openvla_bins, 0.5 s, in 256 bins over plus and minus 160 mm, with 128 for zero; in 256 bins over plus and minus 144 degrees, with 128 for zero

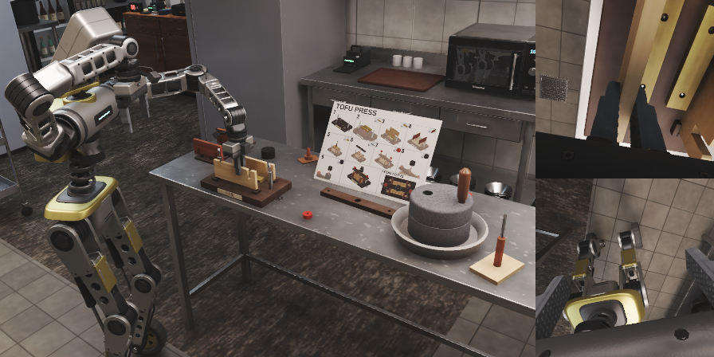R -371 -163 1490, 6 89 45, -19 45 -87, 110. L -98 -28 1878, 6 89 45, 62 -38 68, 11. Base. Camera 1760, -6 -89 -45

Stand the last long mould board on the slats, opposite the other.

128 128 128 128 128 128 255 129 137 132 128 128 128 1 128 128 128
